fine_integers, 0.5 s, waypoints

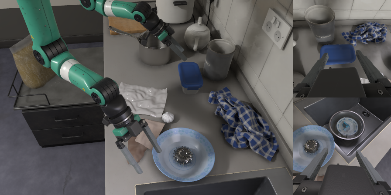R 315 -422 139, 52 -37 -77, -57 -82 0, 80. L 424 72 178, 71 -7 -70, 9 -98 19, 80. Base. Camera 338 -807 799, -5 70 -72, 100 8 0
31547,-42152,13873,26458,-8354,9594,8000,42375,7243,17794,27616,2412,11484,8000,0,0,0

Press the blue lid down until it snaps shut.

31563,-42135,13870,26450,-8352,9605,8000,41247,7232,19035,27176,2488,11877,8000,-5,1,0
